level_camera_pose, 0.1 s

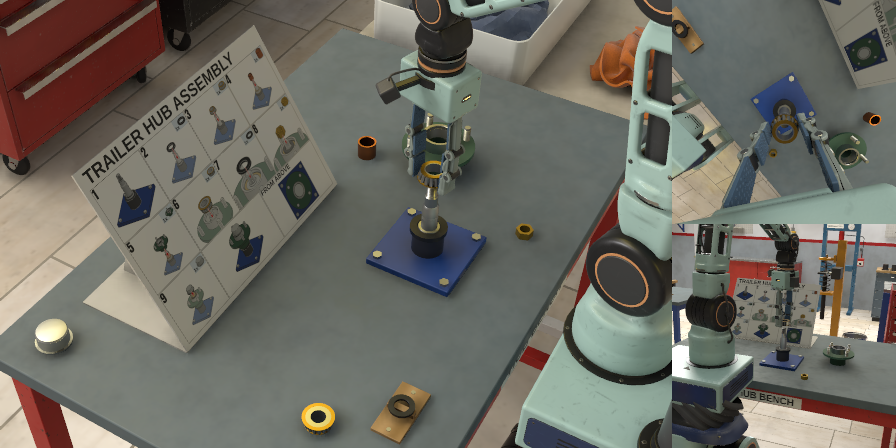R 139 906 1089, 0 100 0, -68 0 74, 46. Base. Camera 1076, 0 68 73, 100 0 0
R535726522500600500432500574046 B500500500

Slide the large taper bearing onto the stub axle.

R535730522500600500432500574037
